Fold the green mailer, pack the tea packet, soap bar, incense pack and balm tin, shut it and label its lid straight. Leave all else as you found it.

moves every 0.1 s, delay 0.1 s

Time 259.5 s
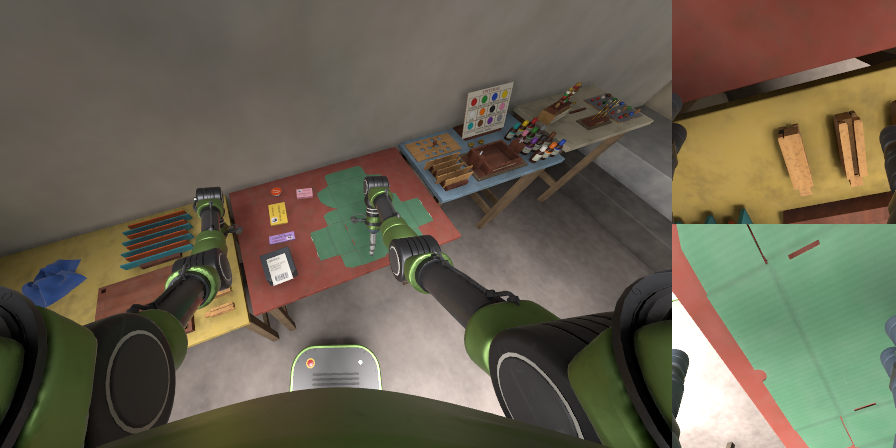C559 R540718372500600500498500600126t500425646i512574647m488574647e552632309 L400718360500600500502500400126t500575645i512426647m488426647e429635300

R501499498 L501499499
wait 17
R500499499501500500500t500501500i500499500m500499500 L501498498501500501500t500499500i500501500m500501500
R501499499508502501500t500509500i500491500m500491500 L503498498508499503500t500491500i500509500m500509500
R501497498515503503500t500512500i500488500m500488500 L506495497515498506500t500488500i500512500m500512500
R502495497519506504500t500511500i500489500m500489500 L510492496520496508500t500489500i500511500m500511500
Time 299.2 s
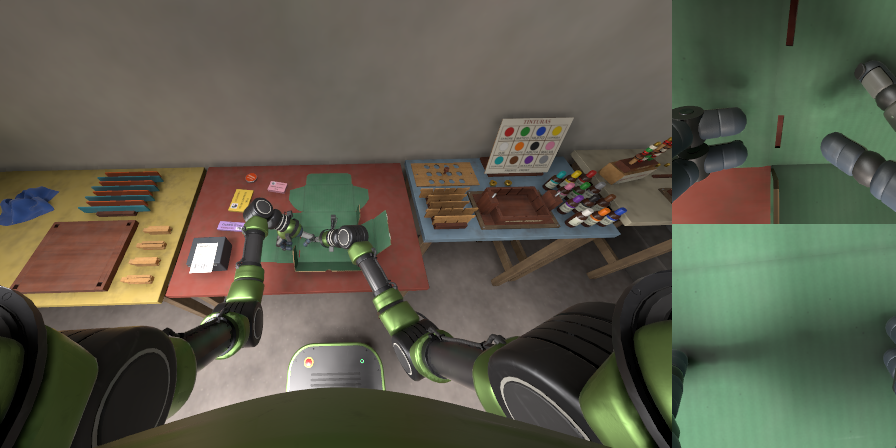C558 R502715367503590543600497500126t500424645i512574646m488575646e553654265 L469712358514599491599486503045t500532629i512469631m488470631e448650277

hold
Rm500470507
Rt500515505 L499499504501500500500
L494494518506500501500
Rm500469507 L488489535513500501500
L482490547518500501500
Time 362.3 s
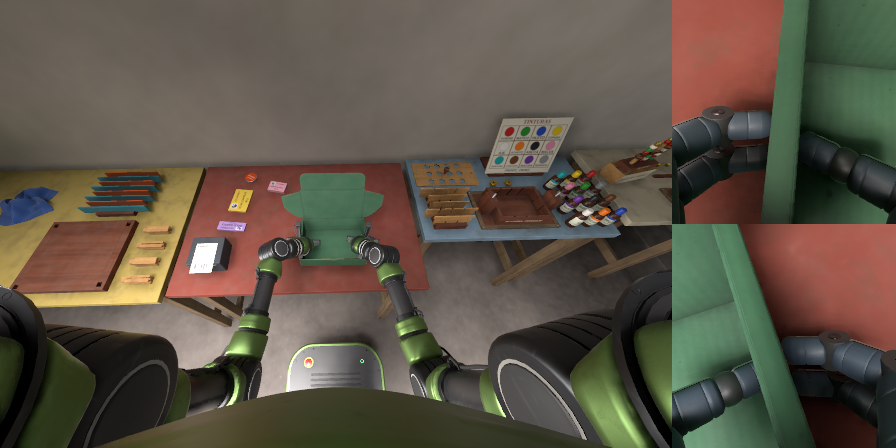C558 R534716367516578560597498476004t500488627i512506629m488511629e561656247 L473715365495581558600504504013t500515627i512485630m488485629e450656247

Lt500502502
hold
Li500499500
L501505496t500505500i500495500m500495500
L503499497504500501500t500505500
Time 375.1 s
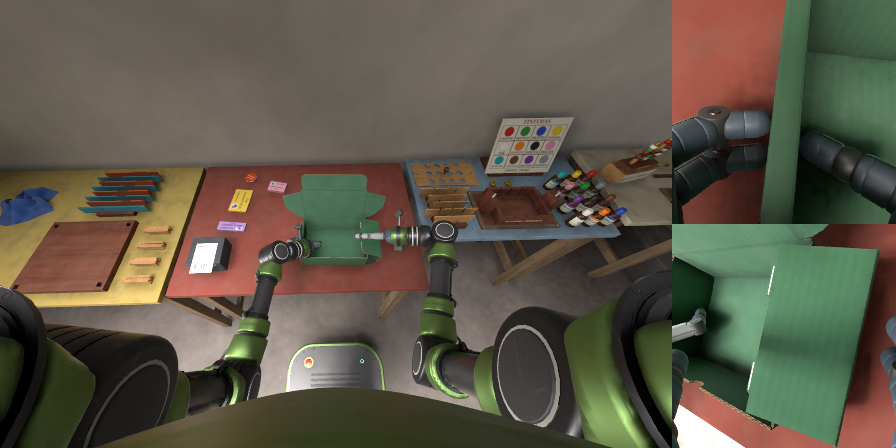C558 R539691358443572540582549529126t500425645i512574646m488574647e562655257 L474715364496580560600503503017t500518629i512484631m488484630e450656246

R490528500500500500500
R483517500500502497500
R476503501500504494500
R470495502500506490500
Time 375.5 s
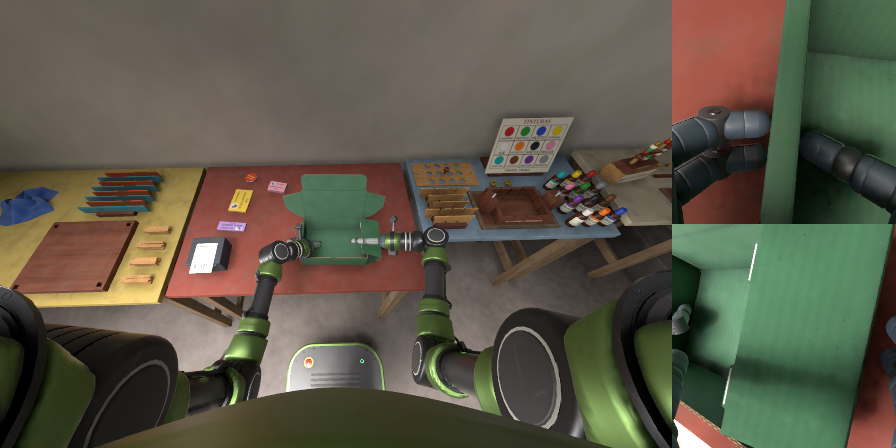C558 R535699358444572541583548528126t500425645i512574646m488574647e562655257 L473715364496580560600503503017t500518629i512484631m488484630e450656246

R467493503500507488500
R465496503500508486500
R467497504501508486500
R476499503501506490500
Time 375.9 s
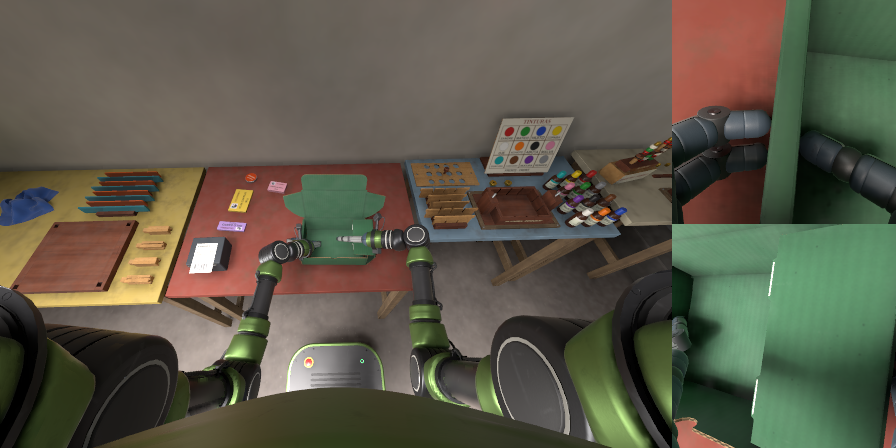C558 R524698359459580545591535521126t500425645i512575646m488574647e560655253 L474715364496580560600503503017t500518629i512484631m488484630e450656246

Rt500502501i500499501
R497500501t500508503i500493503m500494502
Rt500518505i500485504m500486504
R501501500500500500500t500529506i500477506m500477506
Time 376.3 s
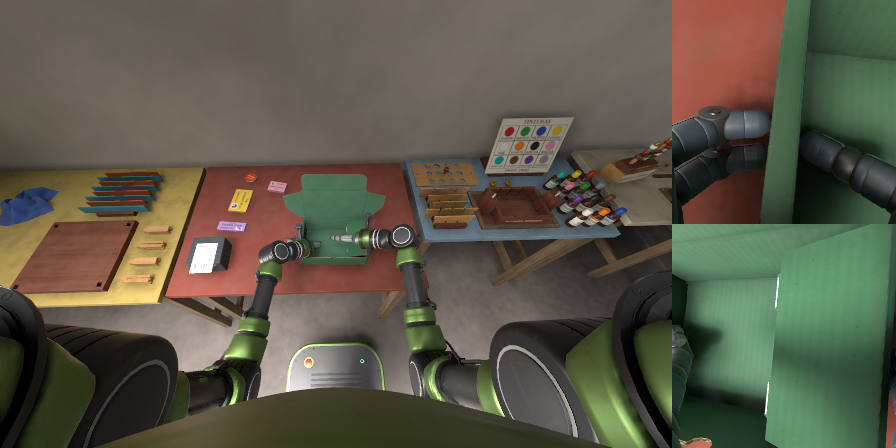C558 R520698360467582547594529517126t500429647i512573647m488573647e560656251 L474715364496580560600503503017t500518629i512484631m488484630e450656246

Rt500527504i500478504m500478504
R499500500t500517501i500482503m500482503
R497500499t500477494i500507497m500507497
Ri500511496m500511496
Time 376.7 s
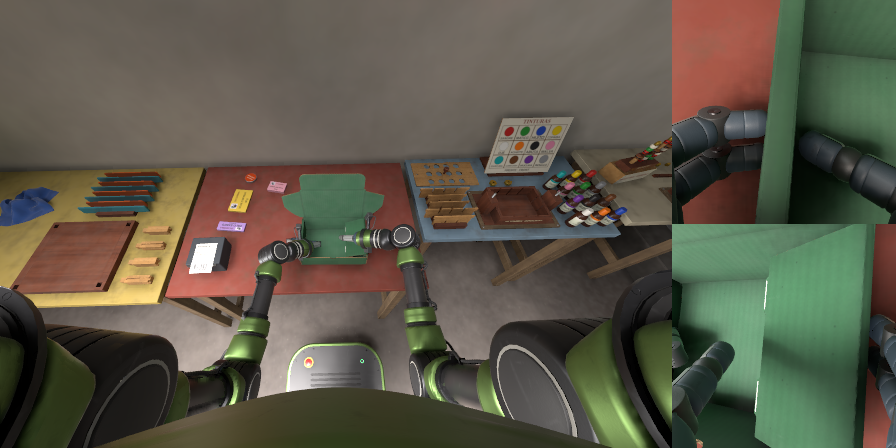C558 R521698360467582547595528517089t500456652i512562650m488562650e560656251 L473715364497580561600503502017t500518629i512484631m488484630e449656246

Ri500512495m500512495
R499500500500500500500t500496498i500502499m500502499
R501501500t500513502i500489503m500490503
R503501501500500499500t500524503i500480505m500481505
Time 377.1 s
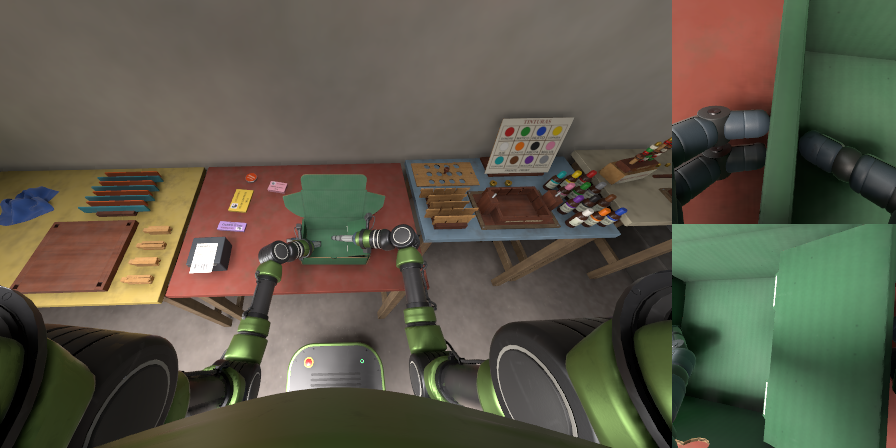C558 R521698360467582547594528517121t500433647i512572646m488571647e560656251 L474715364496580560600503503017t500518629i512484631m488484630e450656246

R503502501t500534502i500472505m500472505
R503501501500501499500t500521501i500481503m500481503
R502502500t500519500i500479503m500479503
R501502500t500502500i500488502m500488502
